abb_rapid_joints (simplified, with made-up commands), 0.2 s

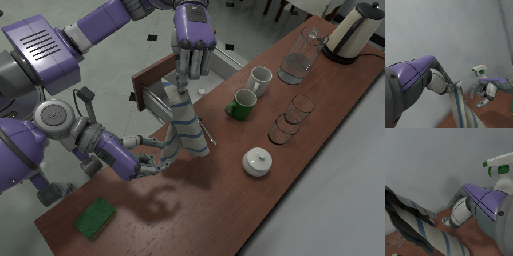R joints 146 4 -91 98 -136 66 -25, 559 231 1078, 33 82 -47, 93 -37 0, 16, tips 16 25 123, 16 67 124, 7 44 73, -10 40 65. L joints 7 112 65 82 132 -62 -10, 534 303 1229, 33 -41 -85, -77 41 -49, 0, tips 15 -37 125, 17 -50 125, 7 -45 63, -10 -43 56. Torso joints 280. Camera 728 101 1545, -32 41 -85, 70 71 8
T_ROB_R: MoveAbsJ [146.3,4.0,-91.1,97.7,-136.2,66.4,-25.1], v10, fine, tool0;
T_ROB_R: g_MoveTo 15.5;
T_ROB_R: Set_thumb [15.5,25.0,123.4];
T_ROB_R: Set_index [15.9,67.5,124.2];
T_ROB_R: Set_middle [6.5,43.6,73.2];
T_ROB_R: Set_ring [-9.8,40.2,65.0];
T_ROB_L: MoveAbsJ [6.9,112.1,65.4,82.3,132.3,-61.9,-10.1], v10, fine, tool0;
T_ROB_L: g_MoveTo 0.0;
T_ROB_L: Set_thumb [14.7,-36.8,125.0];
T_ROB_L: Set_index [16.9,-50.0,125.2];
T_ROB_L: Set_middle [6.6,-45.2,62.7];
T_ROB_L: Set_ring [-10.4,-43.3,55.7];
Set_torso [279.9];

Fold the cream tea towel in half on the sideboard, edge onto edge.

T_ROB_R: MoveAbsJ [146.0,-0.2,-91.2,93.1,-136.5,66.7,-25.1], v150, fine, tool0;
T_ROB_R: g_MoveTo 25.9;
T_ROB_R: Set_thumb [15.4,18.1,124.9];
T_ROB_R: Set_index [15.5,75.5,125.8];
T_ROB_R: Set_middle [5.5,43.6,74.2];
T_ROB_R: Set_ring [-10.3,40.2,66.2];
T_ROB_L: Set_thumb [16.5,-50.2,120.4];
T_ROB_L: Set_index [19.1,-38.6,120.8];
T_ROB_L: Set_middle [6.6,-45.2,62.6];
T_ROB_L: Set_ring [-10.4,-42.7,55.8];
